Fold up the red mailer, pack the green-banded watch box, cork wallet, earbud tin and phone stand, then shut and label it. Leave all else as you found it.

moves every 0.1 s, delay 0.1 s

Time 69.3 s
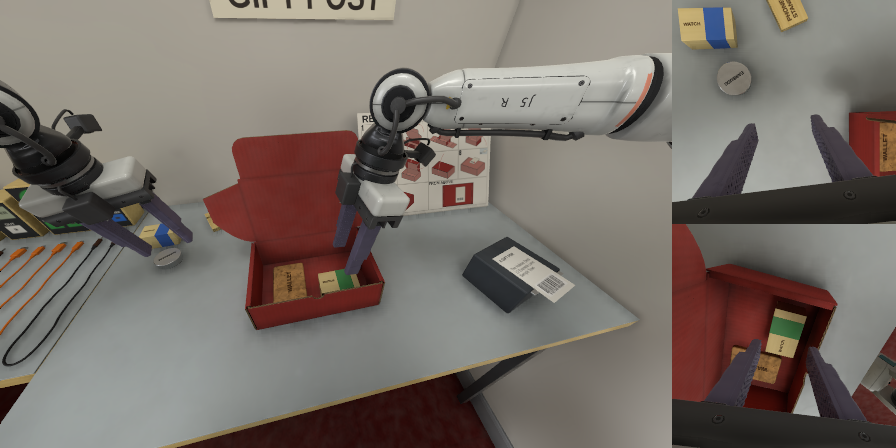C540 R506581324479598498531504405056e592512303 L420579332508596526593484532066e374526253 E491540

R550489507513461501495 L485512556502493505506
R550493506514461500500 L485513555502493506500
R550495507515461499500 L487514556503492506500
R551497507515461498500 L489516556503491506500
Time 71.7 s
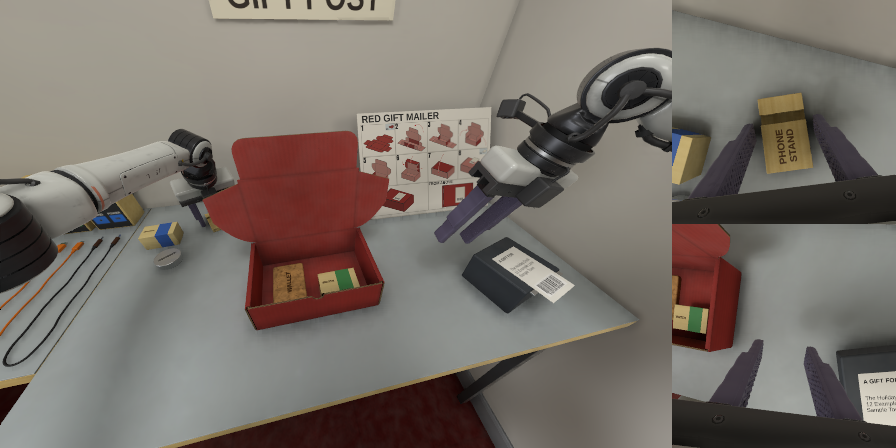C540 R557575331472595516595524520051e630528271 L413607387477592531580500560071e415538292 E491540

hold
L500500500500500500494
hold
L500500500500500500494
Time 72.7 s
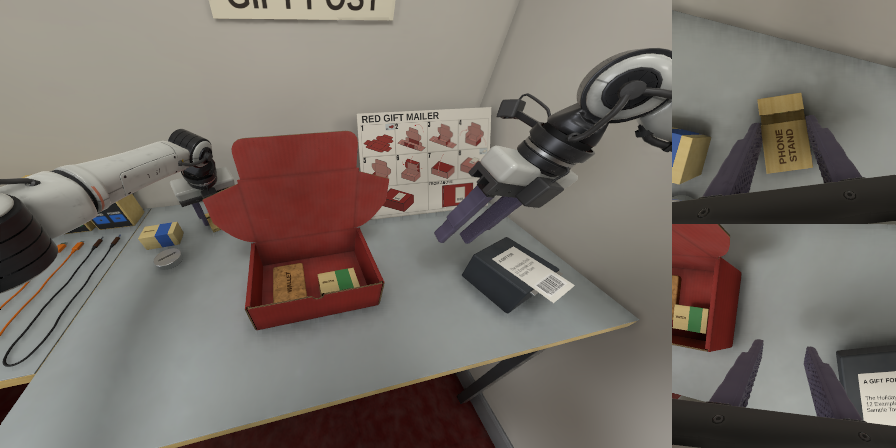C540 R557575331472595516595524520051e630528271 L413606387476592531580500560054e415538292 E491540

L500464500
L500456500
L501469499
L501489499
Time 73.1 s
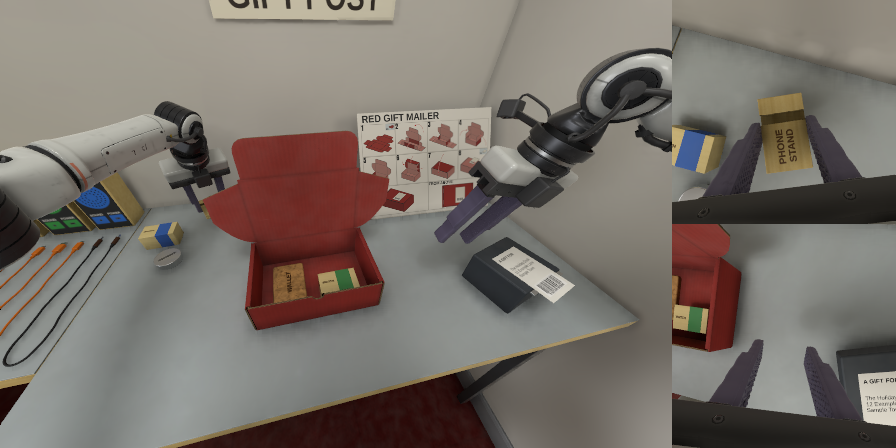C540 R557575331472595516595524520051e630528271 L413592387477592532580500559054e415531292 E491540

hold
hold
L493486484500502499500
L487473467499504499500
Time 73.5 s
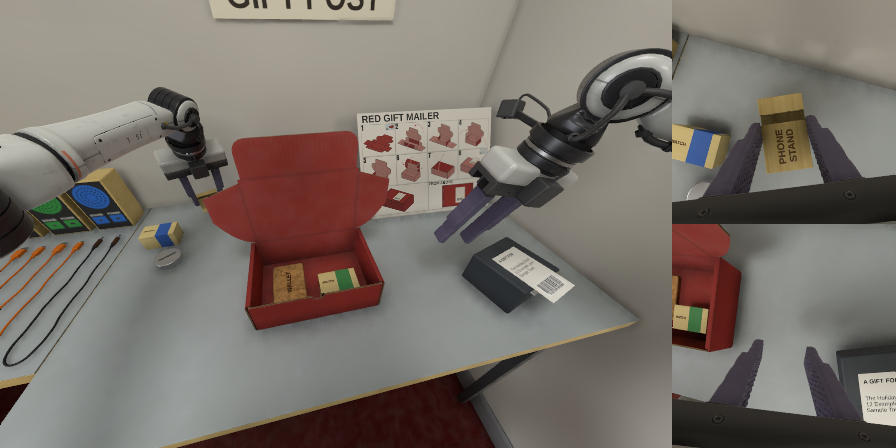C540 R557575331472595516595524520051e630528271 L413589387477592531580500559054e416530292 E491540

L488471456499506499500e449478466
L496477451499506499500
L503483448499506500500
L508488446499506500500
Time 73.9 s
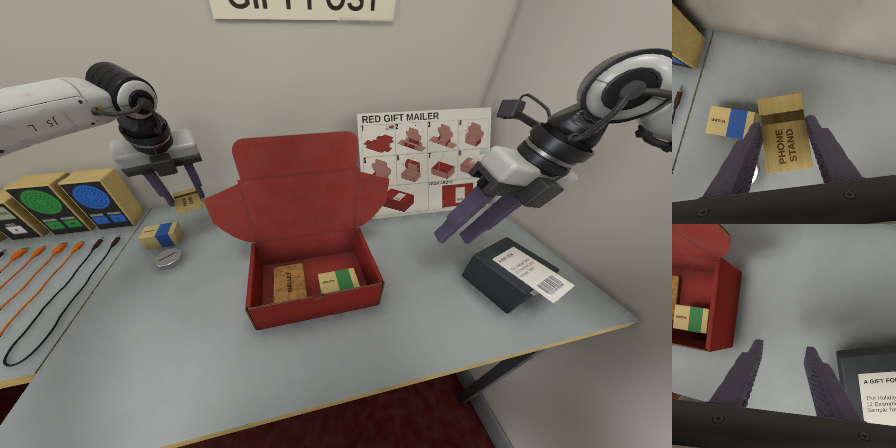C540 R557575331472595516595524520051e630528271 L409578370480592533585500553054e394522278 E491540

L514492446498505499500
L519495448498505499500
L525498450499506500500
L530500453499506500500
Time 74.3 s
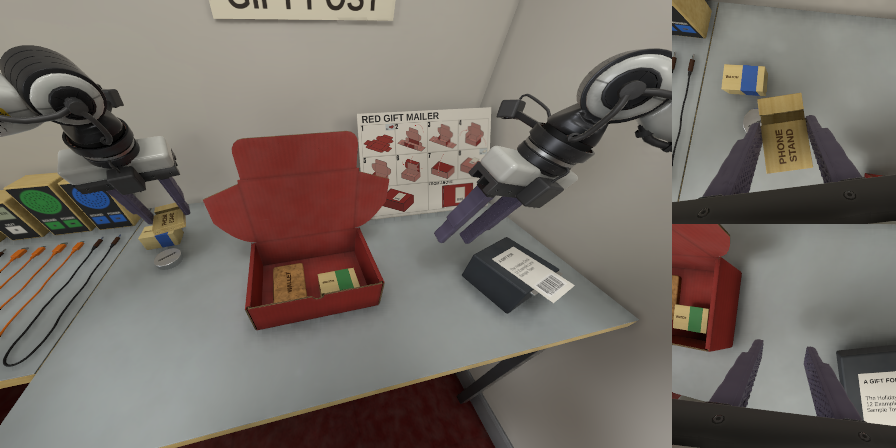C540 R557575331472595516595524520051e630528271 L414574346483592535589500546054e381520263 E491540

L536502458499506500500e497494492
L542504463499506500500e503493501
L547504470499507499500e511492511
L551505479499507499500e517489519
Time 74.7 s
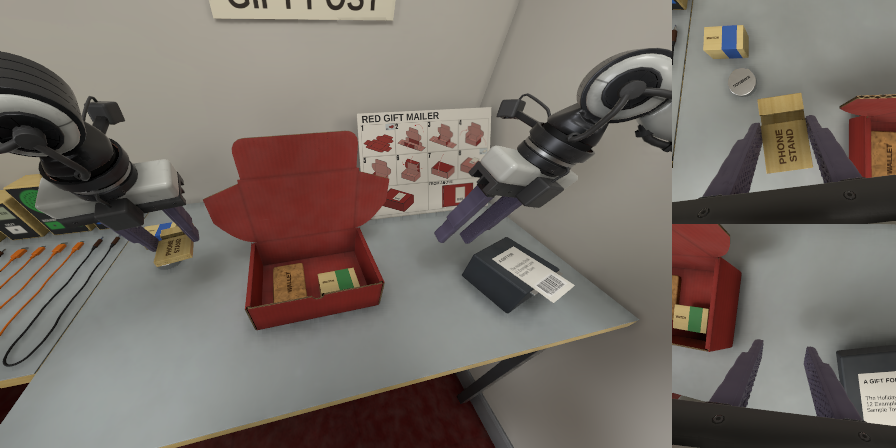C540 R557575331472595516595524520051e630528271 L427574330485592536592500538054e379518259 E491540

L554505489499506499500e525489528
L555504497500506500500
L554503506500506500500
L552503513500505499500
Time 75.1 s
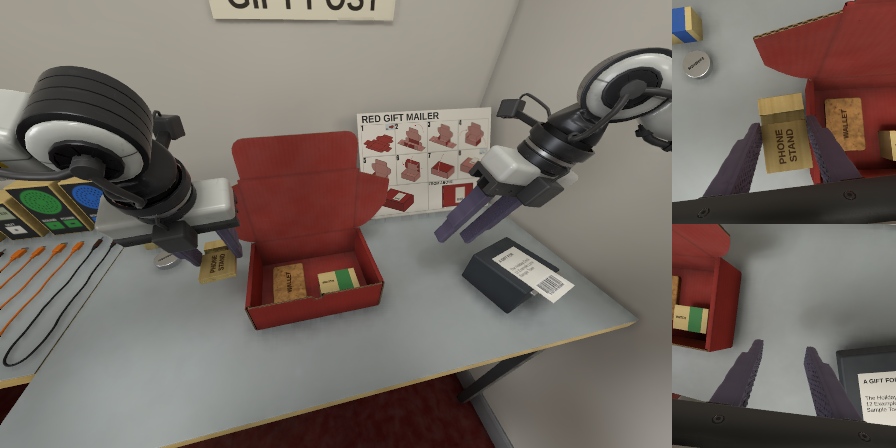C540 R557575331473595516595524520051e630528271 L453576322489592537596501528054e390514271 E491540

L546508518501505499500
L538516518501504500500
L523528512
L509537505501501499500
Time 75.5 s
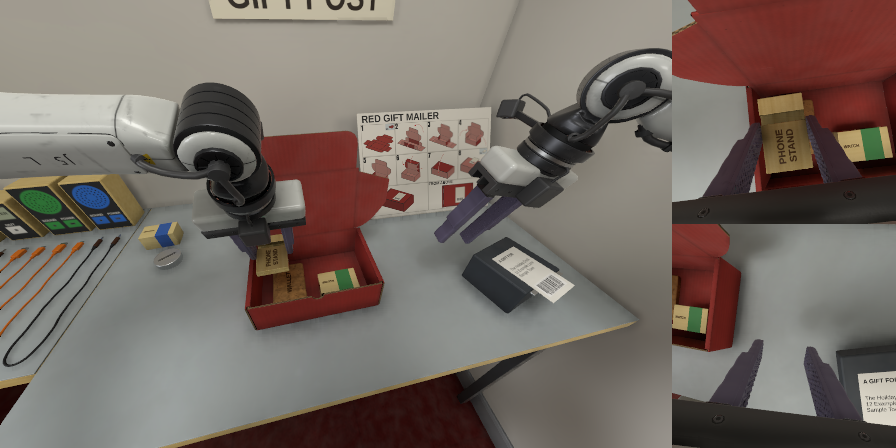C540 R557575331473595516595524520051e630528271 L473580328491592537598501522054e407514284 E491540

L501541501e500517505
L499540500
L499530500
L499519500500500500510
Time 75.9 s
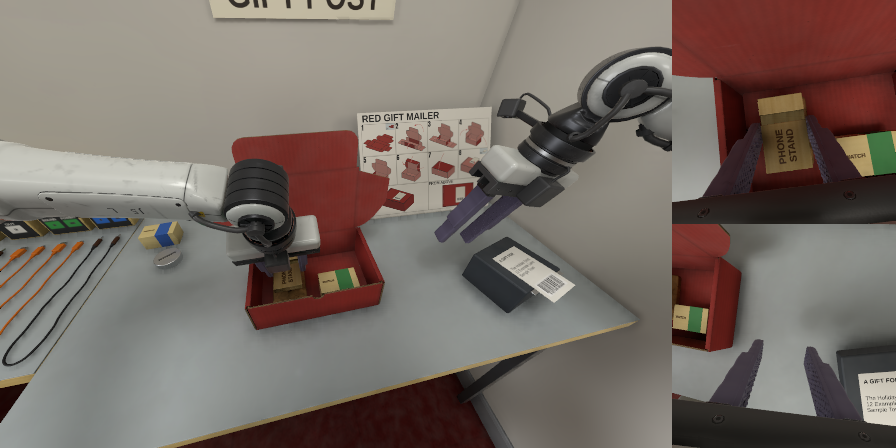C540 R557574331472595516595524520051e630528271 L476597330492592538598500521054e409521287 E491540

L500509500500500500507
L500503500
hold
hold
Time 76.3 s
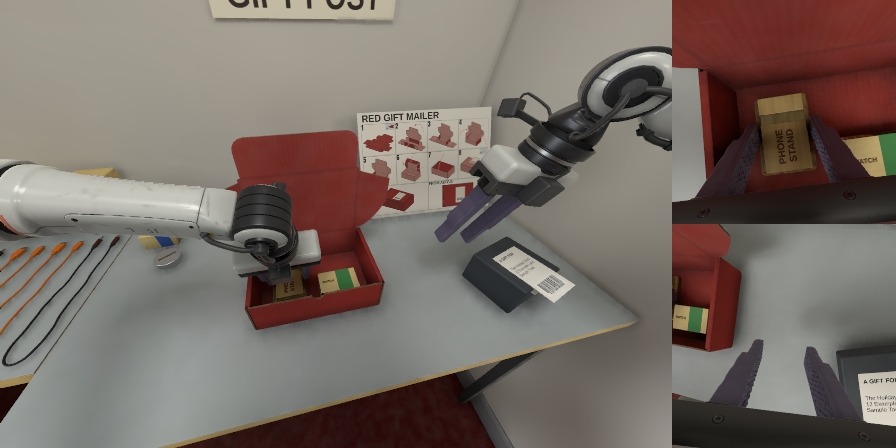C540 R557574331472595516595524520051e630528271 L476603330492592538598500521061e409524288 E491540

hold
L500484500
L500466500
L498452499
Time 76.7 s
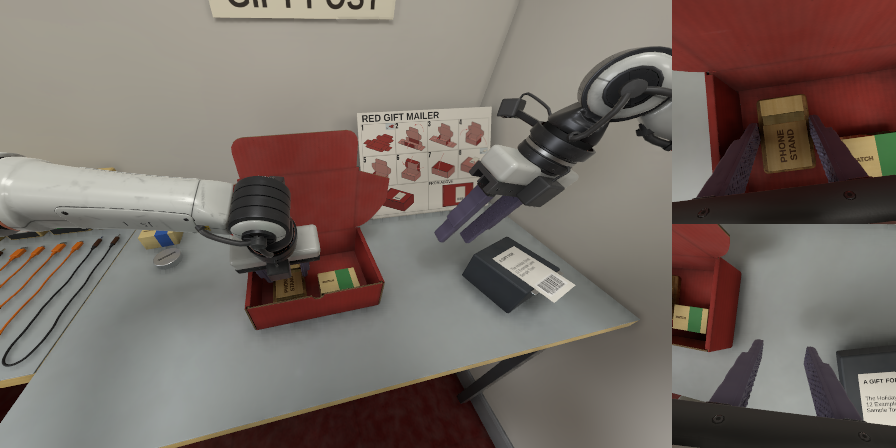C540 R557574331472595516595524520051e630528271 L476598330492592538598500521061e409523288 E491540

L493448497499498500505
L475463490498492498500
L455483483497487496510
L445496481496484496500
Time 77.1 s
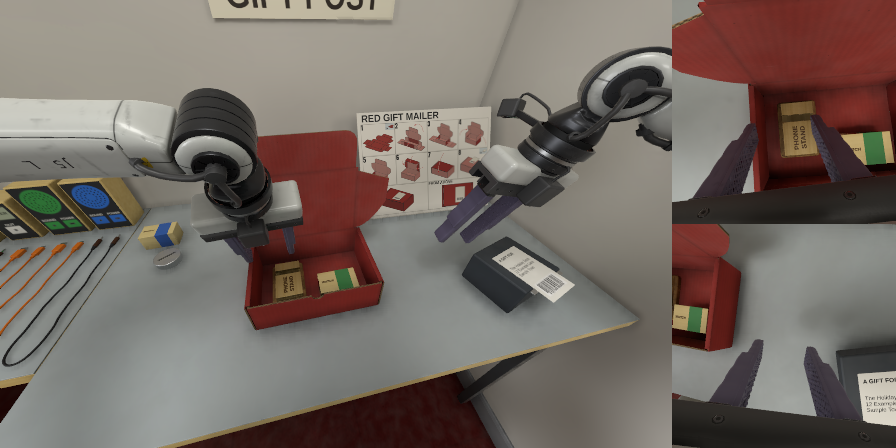C540 R557574331472595516595524520051e630528271 L467580327491593536596498529071e404514282 E491540

L443501484496482497504e460505468
L442505489496481497500e465506467
L442508493496480497505
L442511500495479497500
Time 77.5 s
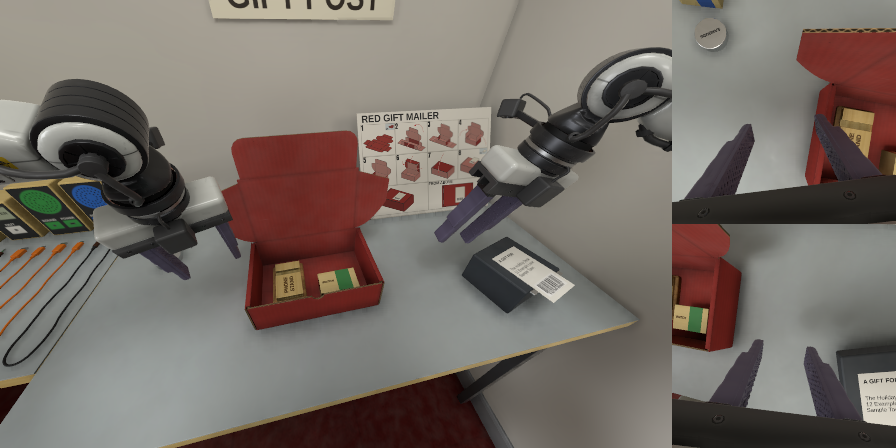C540 R557574331472595516595524520051e630528271 L445580321489595529586495550075e386517268 E491540

L443513508495478498500
L446516517496478499500
L450518524497479499500
L455519531498480500500
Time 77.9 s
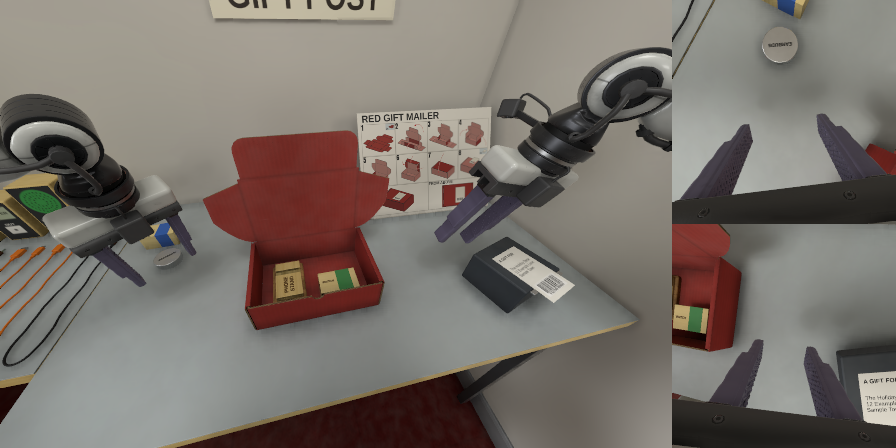C540 R557574331472595516595524520051e630528271 L417587326485597516561496579080e377523259 E491540

L460520538498481501500
L465520543498482501500e519504528
L470518542499484501500
L483511527500491501500
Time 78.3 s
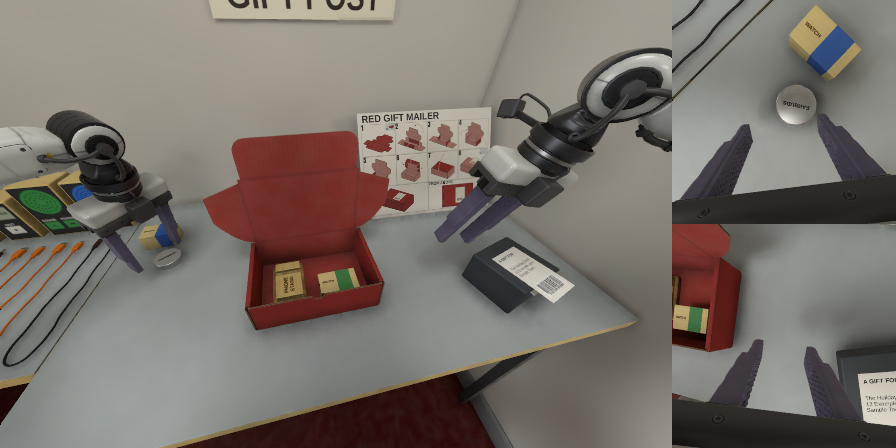C540 R557575331473595516595524520051e630528271 L400596342481598507536500593080e382527267 E491540

L496504510
L501499503502500501500
hold
hold
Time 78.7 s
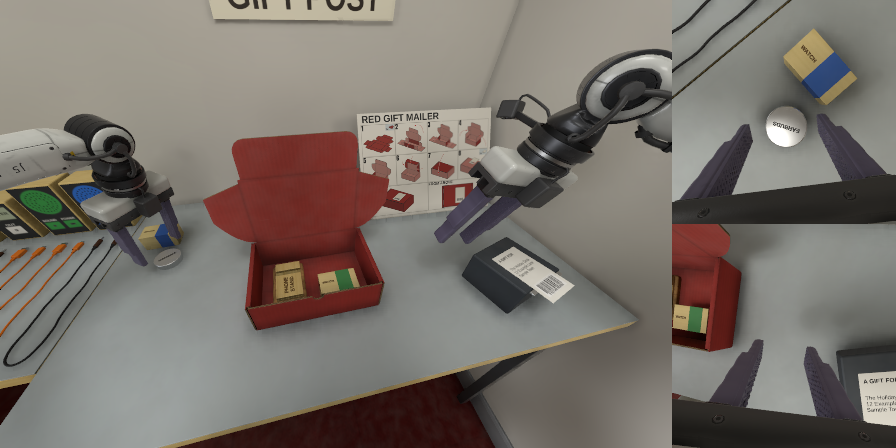C540 R557575331472595516595524520051e630528271 L397598347480598506531500595080e386528272 E491540

L501500500
hold
L500506501
L500518501
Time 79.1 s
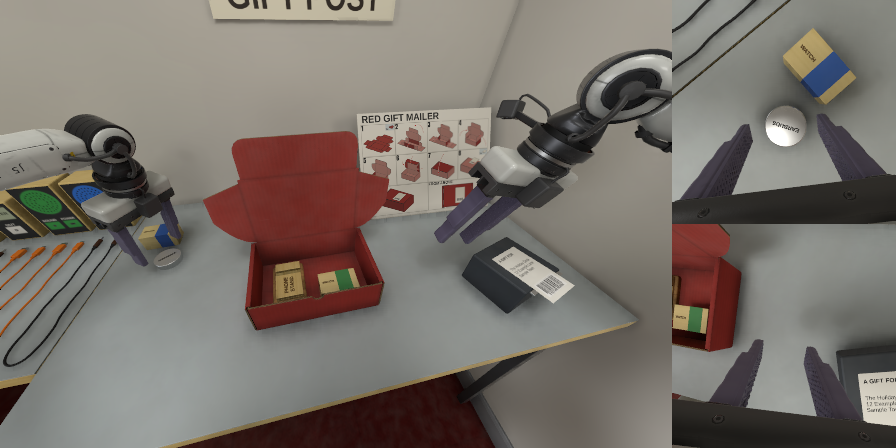C540 R557575331472595516595524520051e630528271 L397598347480598507531500595080e386528272 E491540

L500524501
L500520500
L501512500
hold
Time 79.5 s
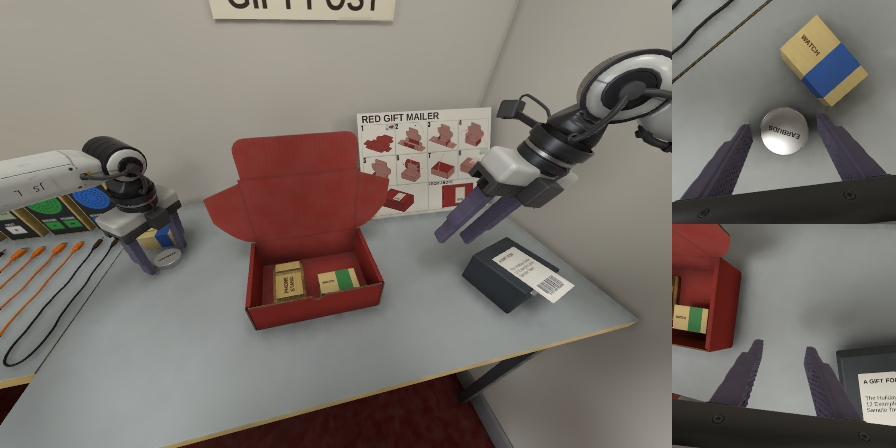C540 R557575331472595516595524520051e630528271 L397607347480598507531500595080e386531272 E491540

hold
L500500500500500500494
hold
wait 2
L500500500500500500494
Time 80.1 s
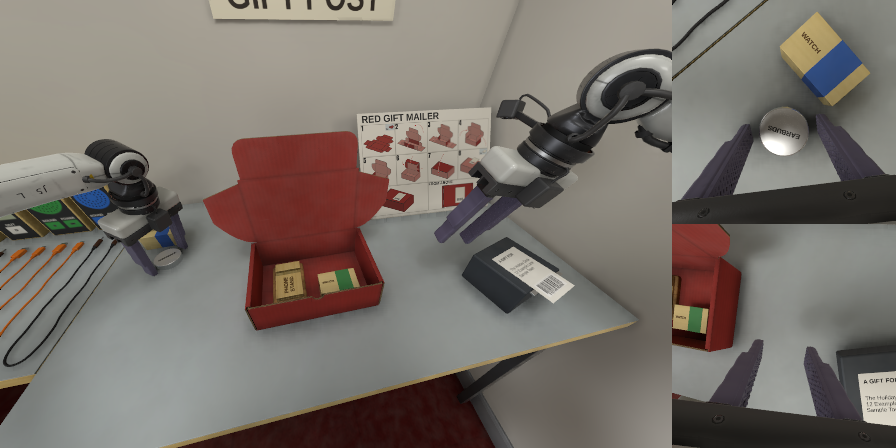C540 R557575331472595516595524520051e630528271 L397607347480598507531500595074e386532272 E491540

hold
L500500500500500500494
hold
L500500500500500500494
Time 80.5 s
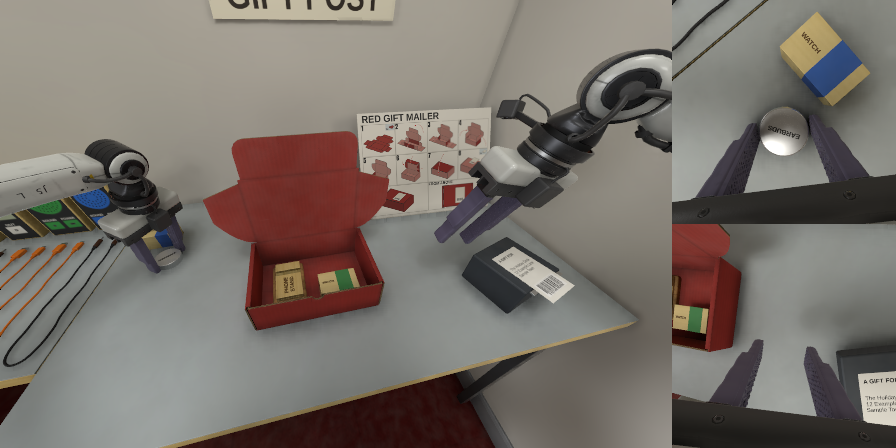C540 R557575331472595516595524520051e630528271 L397607347480598507531500595062e386532272 E491540

hold
L500500500500500500494
hold
L500498500500500500494
L500488500
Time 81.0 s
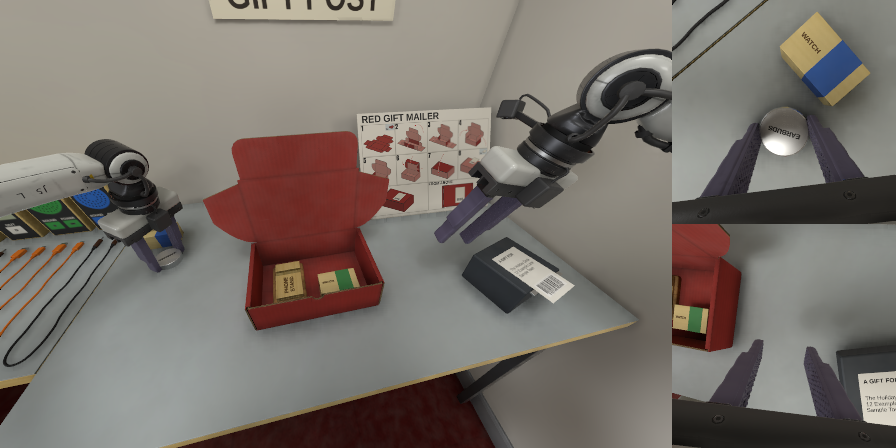C540 R557575331472595516595524520051e630528271 L397607347480598507531500595057e386532272 E491540

L500476500
L500462500
L500456500
L500471500
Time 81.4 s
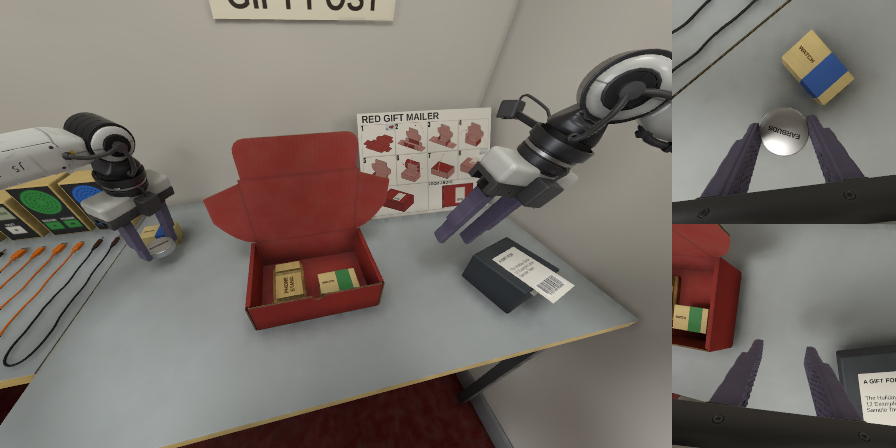C540 R557575331472595516595524520051e630528271 L397594347480598507531499595057e386528272 E491540

L500491500
hold
hold
L517488490500508500500
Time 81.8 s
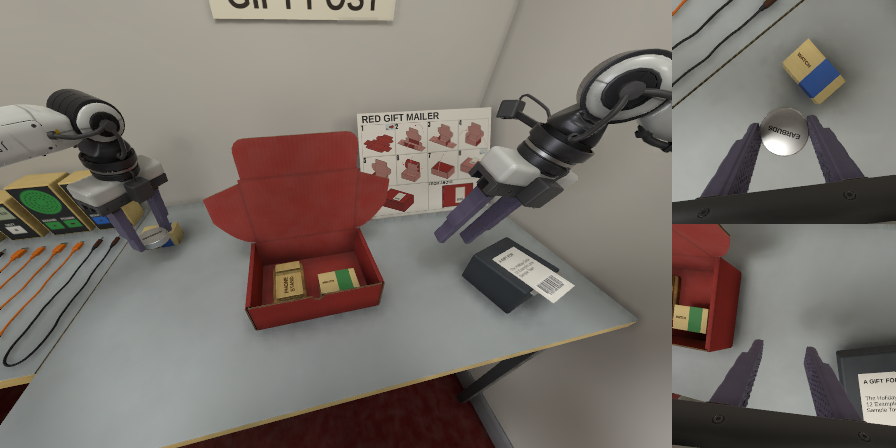C540 R557575331472595516595524520051e630528271 L397590347480598507531500595057e387525272 E491540

L535476479500516500500
L541472473500518500500
L540476471499518500500e496485489
L541480470499518499500
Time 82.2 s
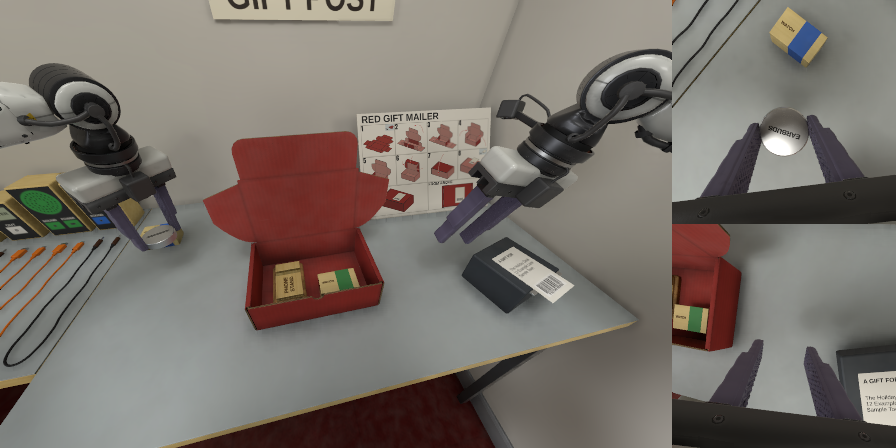C540 R557575331472595516595524520051e630528272 L409581340481598511549499587057e384522268 E491540

L543483470499518499500
L547487474499518500500
L551491479499518500500
L553495486499517500500
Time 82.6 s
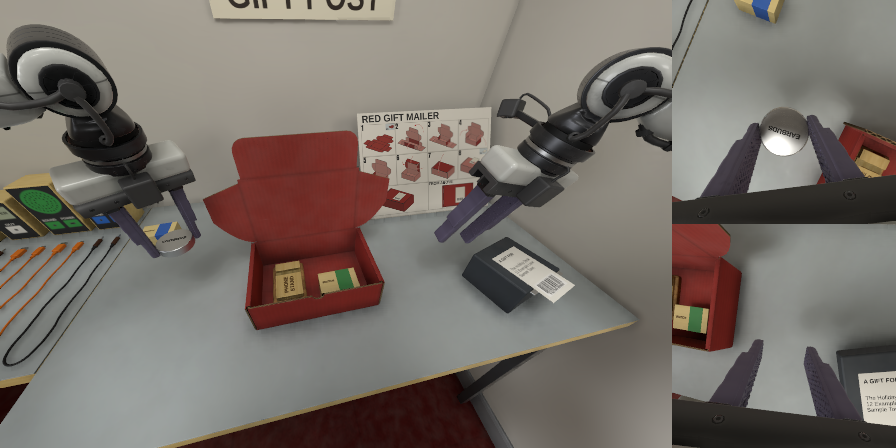C540 R557574331472595516595524520051e630528272 L432573326485598516573500568057e384516266 E491540

L554498493499516499500
L555502500499515499500e529492524
L555504507500514499500e533493525
L553505512500512499500
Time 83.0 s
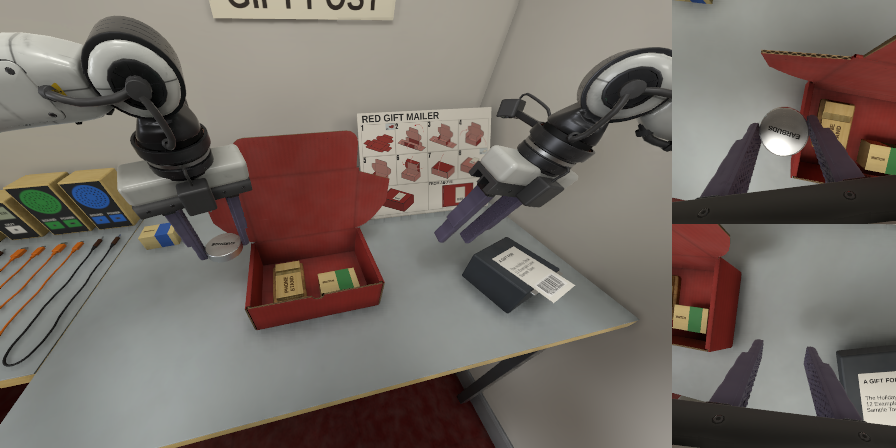C540 R557574331473595516595524520051e630528271 L456572324489598518587501549057e395513275 E491540

L552506516500511500500
L551507519500510500500
L550508521501509499500
L549509524501509499500
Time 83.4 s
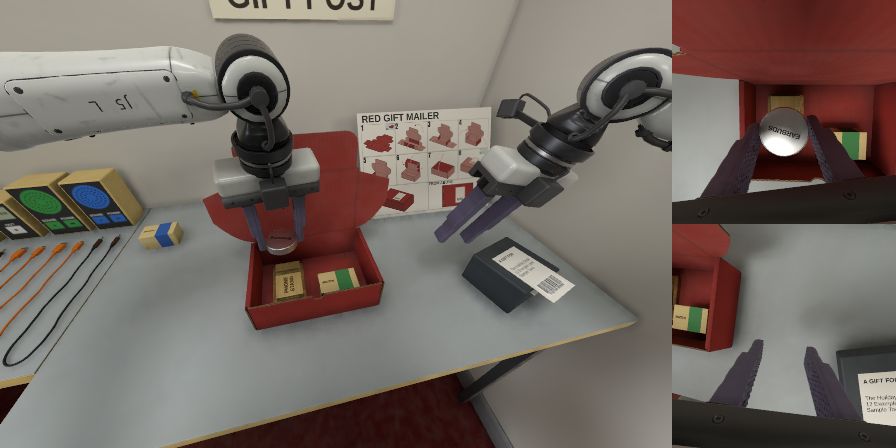C540 R557575331473595516595524520051e630528271 L476575330492598518594501535057e413513286 E491540

L547510525501508499500
L541516524501507499500
L533524520501506500500
L519533513
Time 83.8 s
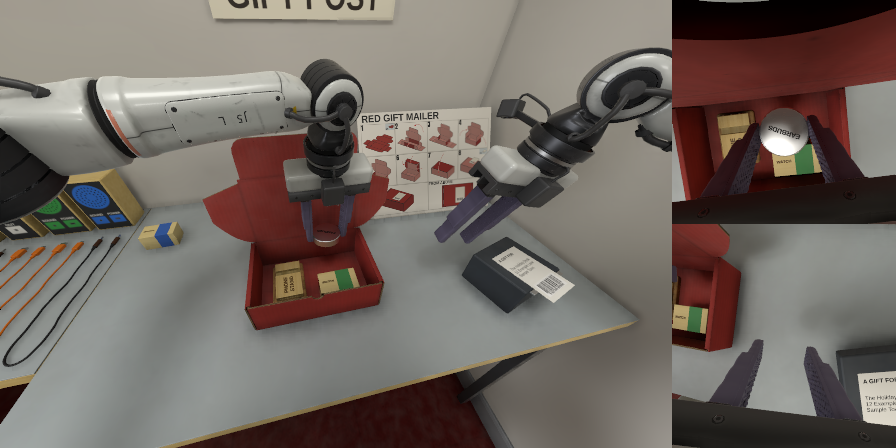C540 R557575331473595516595524520051e630528271 L498582341495598519597501522057e433517293 E491540

L506540506
L500542502501500499500
L499539500
L499529500
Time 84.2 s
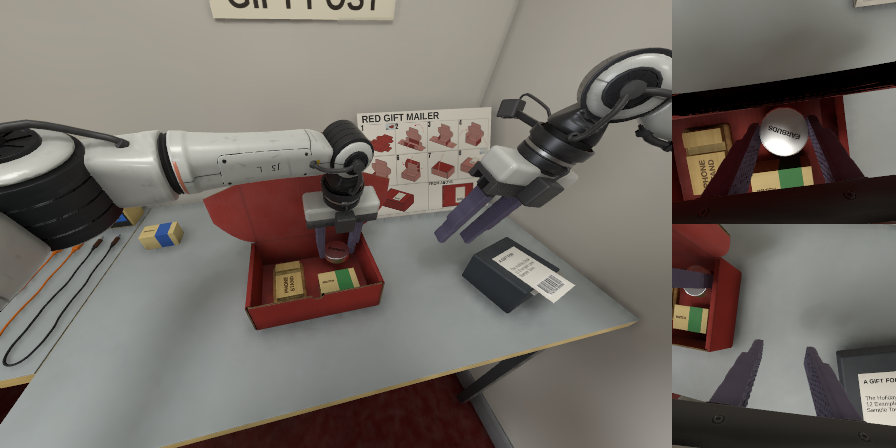C540 R557575331473595516595524520051e630528271 L502599343496598520598500521057e439526296 E491540

L500518500500500500510
L500508500500500500508
L500502500
hold
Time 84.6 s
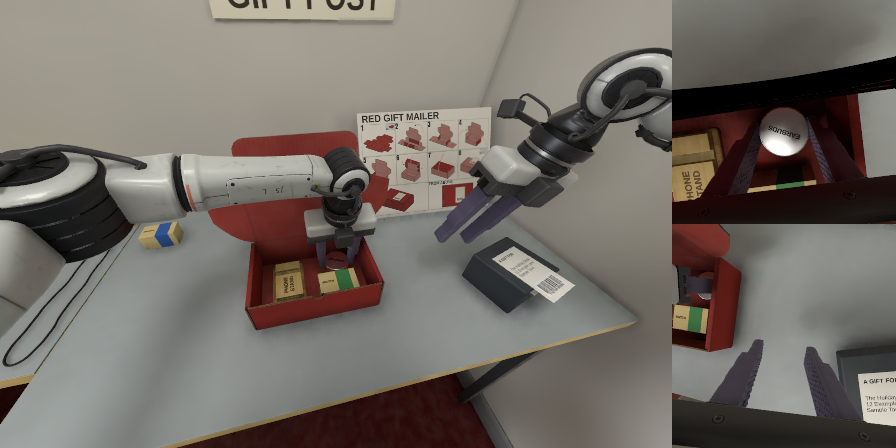C540 R557575331472595516595524520051e630528271 L502606343496598520598500520057e438530296 E491540

hold
L500500500
hold
hold
R491489505493508509496 L500483500
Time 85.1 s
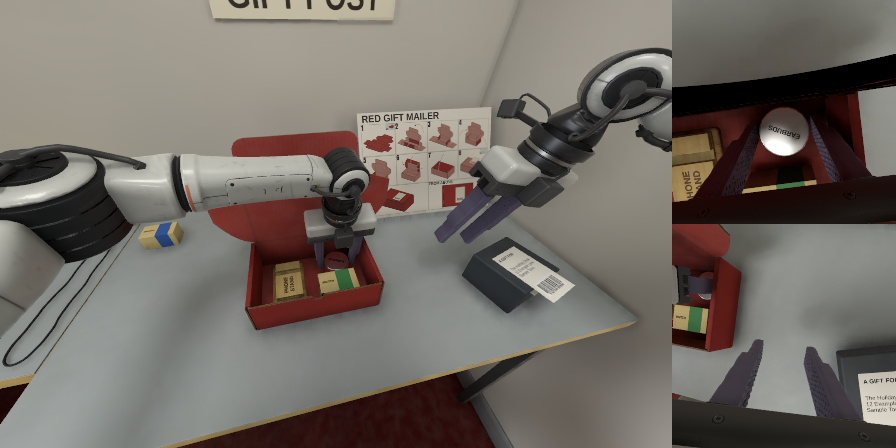C540 R557575331472595516595524520051e630528271 L502606343496598520598500521065e438530296 E491540

R481478510486517519500 L500464500
R478475512483519522494 L498450499
R479475513482519521494 L495446496500498498500e493470493
R479476513480518520500 L481455486500494494500
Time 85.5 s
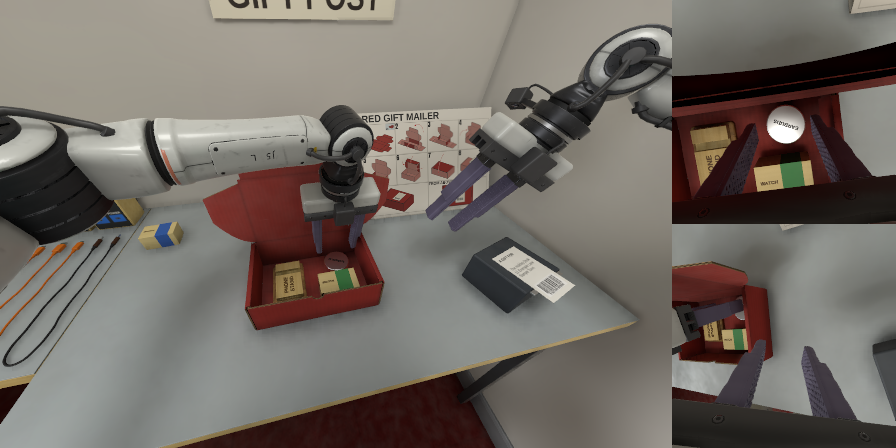C540 R549566335451587506586550491041e628528274 L501589343496598521598500521065e438524295 E491540

R478476512479517519497 L465470475500490489500
R478477513478516519500 L455482470499486486500
R479478513476514518497 L452488469498484484497
R480480513475513518500 L450491471497483482500
